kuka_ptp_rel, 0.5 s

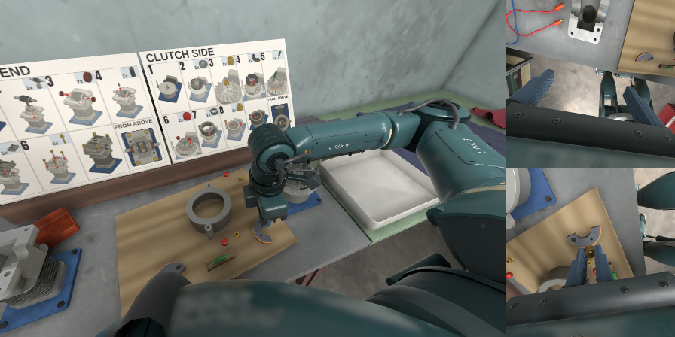R joints 79 47 -87 132 -99 91 2, 322 -147 906, 0 0 -100, -99 14 0, 14. L joints 126 78 -90 123 -63 115 -129, 299 330 1127, 0 0 -100, 0 -100 0, 110. Torso joints 378. Base. Camera 105 -30 1309, 66 -27 -70, -37 -93 0

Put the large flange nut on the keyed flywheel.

R: PTP_REL {A1 4.56, A2 10.23, A3 4.08, A4 -7.22, A5 7.27, A6 2.55, A7 -72.66}
R: GRIP(0.3)
